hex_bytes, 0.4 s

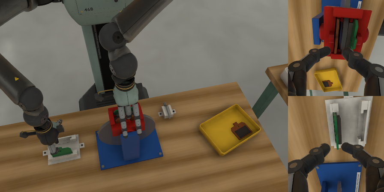R -341 950 420, 1 100 -1, -23 1 97, 18, tips 0 -19 145, 23 103 129, 0 17 146, -23 103 129. L -51 751 464, -1 100 -1, -23 1 97, 18, tips 0 19 144, 23 -99 132, 0 -17 147, -23 -103 129. Base. Camera 1078, 1 82 57, 100 -1 0

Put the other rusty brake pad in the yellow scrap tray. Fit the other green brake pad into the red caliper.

8108258E7800800800DA78008008008008008008008008008008008008167FD8E3800800800DB5800800800800800800800800800800800800800800800
